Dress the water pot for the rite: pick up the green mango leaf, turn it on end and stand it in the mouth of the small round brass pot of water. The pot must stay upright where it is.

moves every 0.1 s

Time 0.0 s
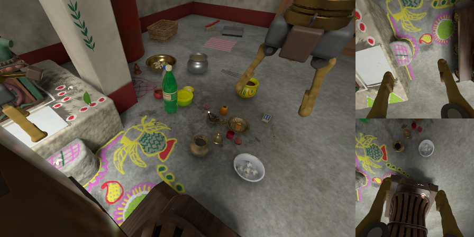C547 R543549305500600500579500438100e580458248 L406575312500600500578500438100e428452333

R500499498 L500499499
R499502499 L500502499
R499508499e499518502 L500509499e504508501
R499515499e499525502 L499516499e504515500
R499518499e499528501 L499519499e504518500
R500514499e500525501 L499514499
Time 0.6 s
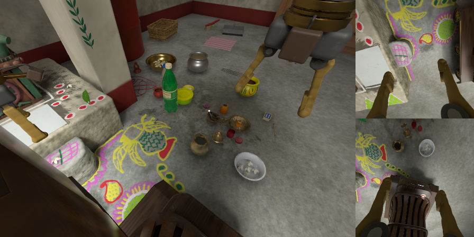C547 R542549307500600500579500438100e579458250 L405575314500600500578500438100e427452334

R500507499e499517502
hold
hold
hold
hold
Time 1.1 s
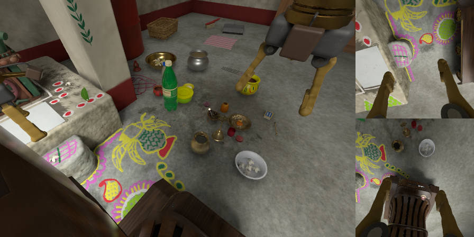C548 R544548307500600500579500439100e581457250 L406574311500600500579500439100e428451332

L496504516502495501493
L493509533503490502482
L489514552505484503500
L487517562506480503487
L486518567508478504500
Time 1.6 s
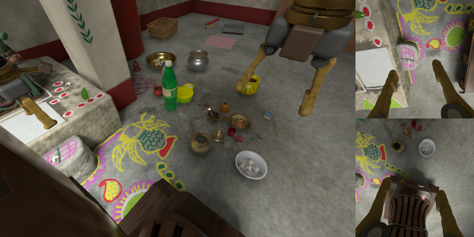C548 R544548307500600500579500439100e581457250 L403578324497600503587504451073e423451331

L485518569508476504488
L485518567509476503500
L485518565509475503488
L486517561510476502500
L487517558511476502488
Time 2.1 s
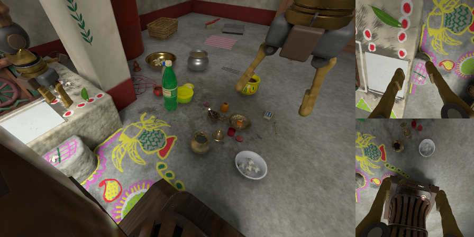C548 R544548307500600500579500439100e581457250 L398586351490599512598512482050e413458329

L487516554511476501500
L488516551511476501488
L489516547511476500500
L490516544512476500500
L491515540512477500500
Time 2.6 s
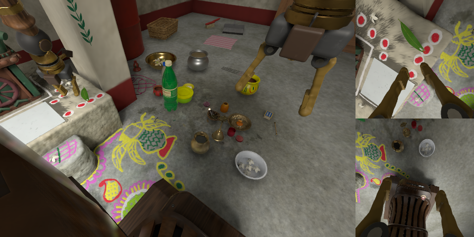C548 R544548307500600500579500439100e581457250 L393593371483596522598514517028e414471330

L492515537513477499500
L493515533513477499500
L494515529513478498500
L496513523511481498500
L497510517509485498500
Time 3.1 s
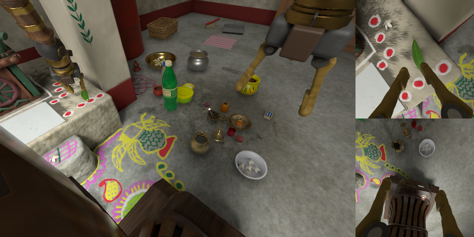C548 R544548307500600500579500439100e581457250 L390599385476592531588507548028e419484330

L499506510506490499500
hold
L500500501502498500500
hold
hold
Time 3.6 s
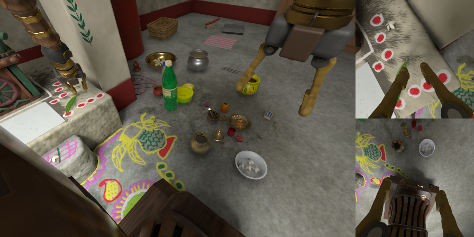C548 R544548307500600500579500439100e581457250 L389601388474591533583503556028e421488330

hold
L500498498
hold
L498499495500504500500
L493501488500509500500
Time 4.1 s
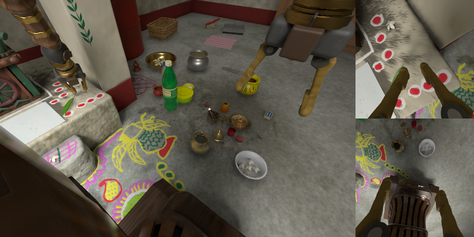C548 R544548307500600500579500439100e581457250 L389601387474591534584503555028e421488330

L488503482500515500500
L486505478500518500500
L485505476501520500500
L485505476501520500500
L485505475500521500500
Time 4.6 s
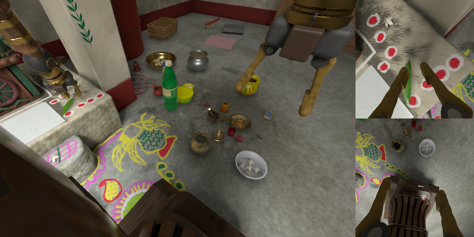C548 R544548307500600500579500439100e581457250 L384604380482591538594504535028e409487326

L486505475500521500500
L487503480500517500500
L492502488501511500500
L496503495
L499505498
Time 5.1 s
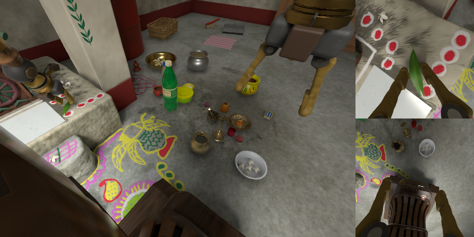C548 R544548307500600500579500439100e581457250 L380606373490590542599504515028e397488318

L500507499
L500508499
L500508499
hold
hold
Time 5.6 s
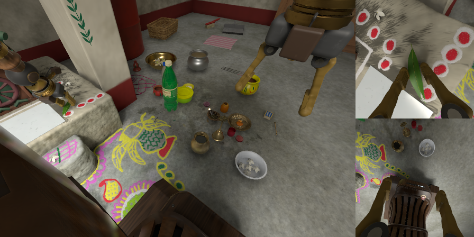C548 R544548307500600500579500439100e581457250 L380609373490590542599504514028e397492316

hold
hold
hold
hold
hold
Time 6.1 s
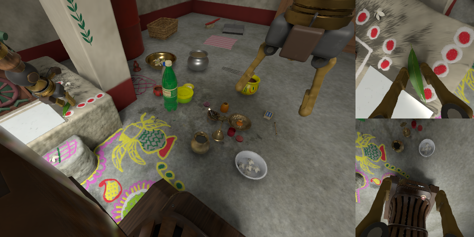C548 R544548307500600500579500439100e581457250 L380609373491590542599504514028e396492316

L501493499
L500486498
L497486493
L494491488
L494499487
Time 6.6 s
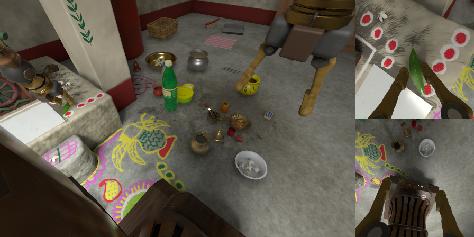C548 R544548307500600500579500439100e581457250 L379606371491590542599504514028e396487318

L496503492500500499500
L498506496
L499507498
L500508499
L500508500
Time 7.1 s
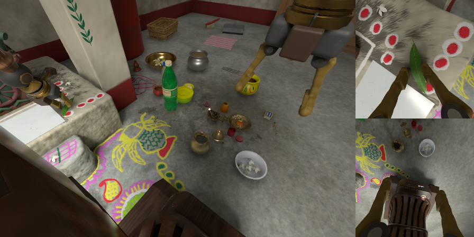C548 R544548307500600500579500439100e581457250 L378608369491591542599503514028e395489316

L500506499
hold
L499503499
hold
hold
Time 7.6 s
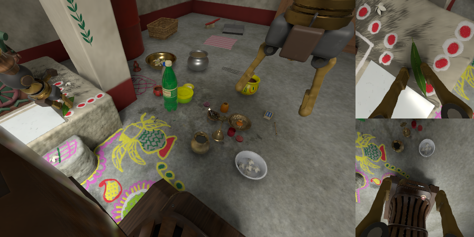C548 R544548307500600500579500439100e581457250 L378609370492590542599502514028e395491316

L499503499499500501500
R499499499
hold
hold
L500503499500500501481
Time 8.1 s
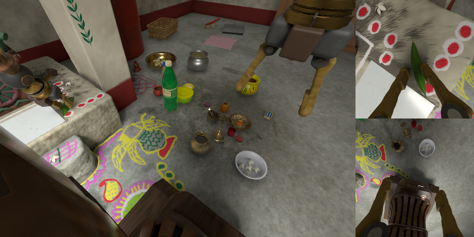C548 R544548307500600500579500439100e581457250 L378609370492591541599503514028e395491316

hold
hold
hold
L498501499500500500497
hold
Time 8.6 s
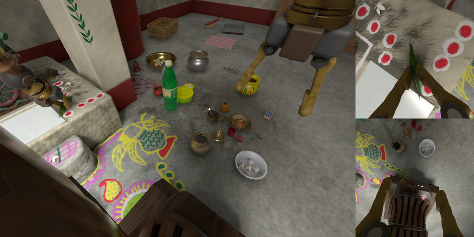C548 R544548307500600500579500439100e581457250 L379609370491590542599503514005e396491316

hold
L502499499
L503496499
L503493500
L502489501
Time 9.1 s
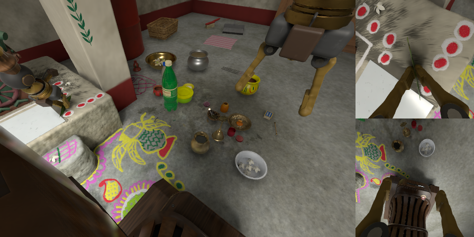C548 R544548307500600500579500439100e581457250 L379609369491591542599503514000e396490317

L501482500
L500477500
L499480499
L499487499
hold
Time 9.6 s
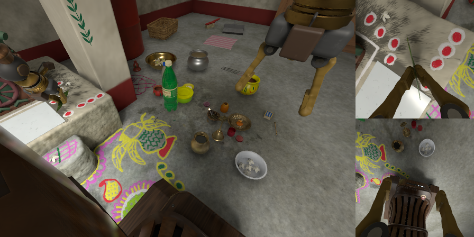C548 R544548307500600500579500439100e581457250 L379602370491590542599503514000e395483318

hold
hold
hold
hold
hold
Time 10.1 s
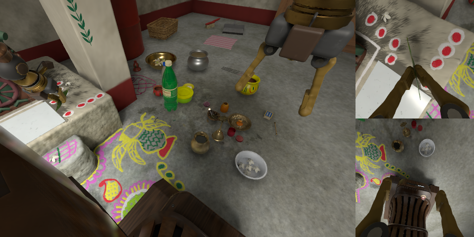C548 R544548307500600500579500439100e581457250 L379602369491591542599503514000e395482318

L500499499
hold
hold
hold
L517499498501495496500
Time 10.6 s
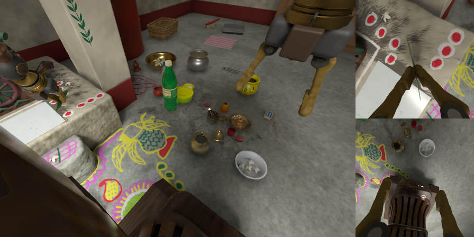C548 R544548307500600500579500439100e581457250 L379601369491591542599503514000e395482318

L535499496502489491500
L554499495503484487500
L563499494503480484500
L569499493503478483500
L572500493503477482500
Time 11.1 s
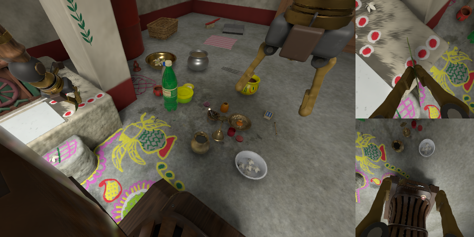C548 R544548307500600500579500439100e581457250 L399602368498590544593486534000e402479323

L574501492502478481500
L574502492501478480500
L574502492501478480500
L574502492500478480500
L574502491500478480500
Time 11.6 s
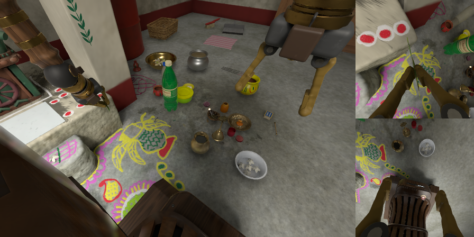C548 R544548307500600500579500439100e581457250 L425603366506588546574465557000e411480328

L574503491499478479500
L574504491499478479500
L574505492498478478500
L575505491498478478500
L574505491497477477500
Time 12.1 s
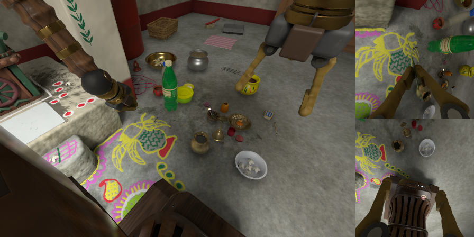C548 R544548307500600500579500439100e581457250 L455604363516586549541449576000e420486330

L574506491496477477500
L573507491495477476500
L573508491495477476500
L573509491494476475500
L573510491493476474500
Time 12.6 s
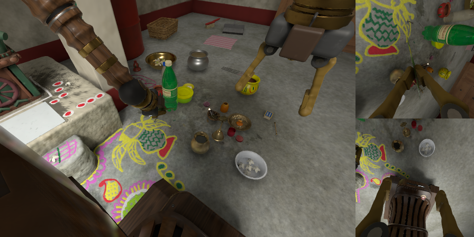C548 R544548307500600500579500439100e581457250 L484608360527582551498447585000e432498329

L573511491491475472500
L572512491490475471500
L570514491489474470500
L565515491488474469500
L559515492487475469500
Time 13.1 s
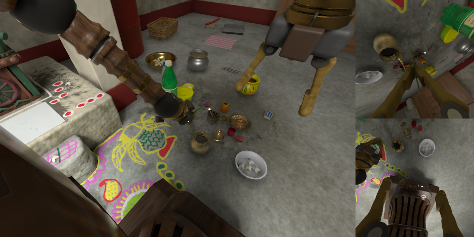C548 R544548307500600500579500439100e581457250 L516613357540575553448472580000e445513323

L548514493488479473500
L535512494490483478500
L520508496493489486500
hold
hold
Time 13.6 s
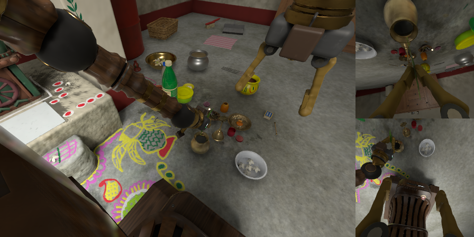C548 R544548307500600500579500439100e581457250 L530618355548570553427499568000e452524314

hold
hold
hold
hold
hold
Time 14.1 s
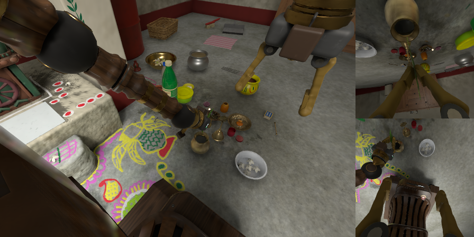C548 R544548307500600500579500439100e581457250 L530618355549569553426500568000e452524313

hold
L499498499
hold
hold
hold
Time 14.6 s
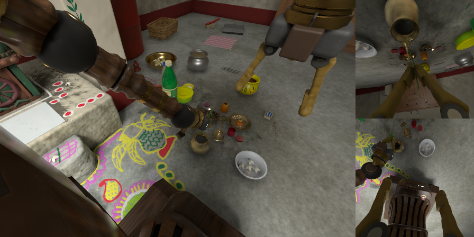C548 R544548307500600500579500439100e581457250 L530618355549569553426500568000e452524313

L497506498501500499500
L496514496
L494523493
L494527492
L492530491501500499500
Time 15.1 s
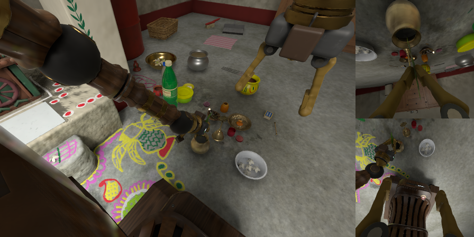C548 R544548307500600500579500439100e581457250 L529624354550568554427500568000e454528309

L492530491
L492525491
L493519491
L494510493
hold
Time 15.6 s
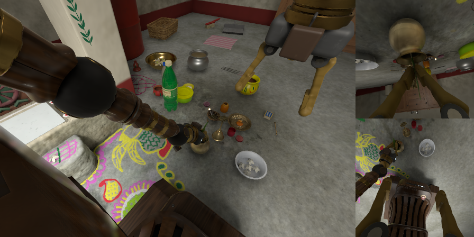C548 R544548307500600500579500439100e581457250 L527635352550567554427500568000e462535297

L497498497500500500500
hold
hold
hold
hold
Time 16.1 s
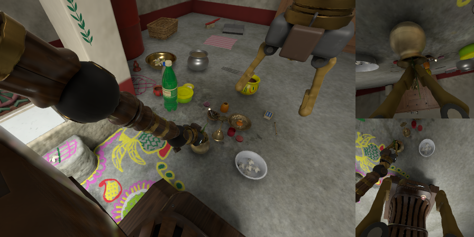C548 R544548307500600500579500439100e581457250 L526636351550568554427500568000e463536296

L499494497500500500514
hold
hold
hold
L497495496
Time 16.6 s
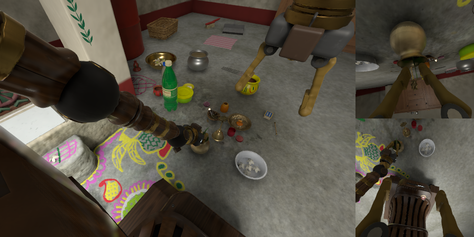C548 R544548307500600500579500439100e581457250 L527636351550568554426501568020e463536296

L494493492e489502501
L492487491e475502506
L490482490500500501500e466500510
L487473488e458494518
L484464484
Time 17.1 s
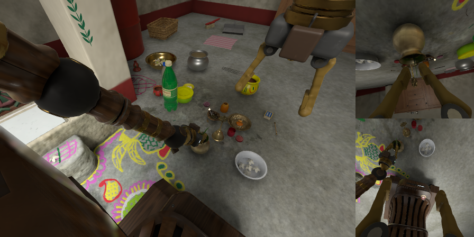C548 R544548307500600500579500439100e581457250 L524633349550568554426500568020e452535300

L482457481500500500500
L483454481
L487460485
L491474490
hold
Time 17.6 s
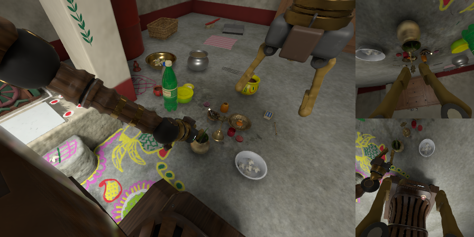C548 R544548307500600500579500439100e581457250 L518617342549568554426500568020e434528309

L498495498500500500500
hold
hold
hold
hold
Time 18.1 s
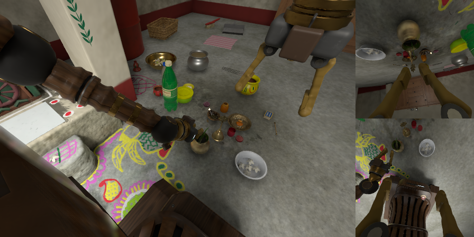C548 R544548307500600500579500439100e581457250 L518616342549568554426500568020e434527309

hold
hold
hold
hold
hold
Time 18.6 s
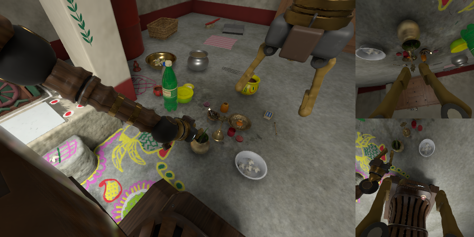C548 R544548307500600500579500439100e581457250 L518616342549568554426500568020e434527309

hold
hold
hold
hold
hold
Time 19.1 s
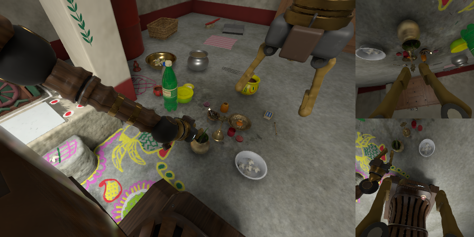C548 R544548307500600500579500439100e581457250 L518616342549568554426500568020e434527309

hold
hold
hold
hold
hold
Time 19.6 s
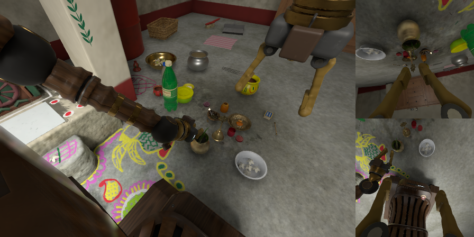C548 R544548307500600500579500439100e581457250 L518616342549568554426500568020e434527309

done
